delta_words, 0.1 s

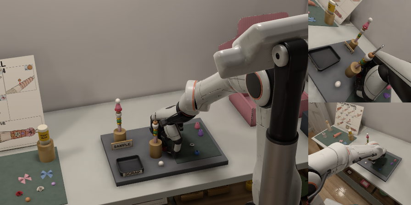R 14 999 1345, 0 100 -1, -57 1 82, 5, tips 24 46 154, 25 84 156, 9 62 104, -14 57 93, -30 56 84. Camera 1016, -1 52 85, 100 3 0

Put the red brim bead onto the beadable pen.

R left 1 away 1 close 2t500503500i500498500m500500497r500501497l500500497
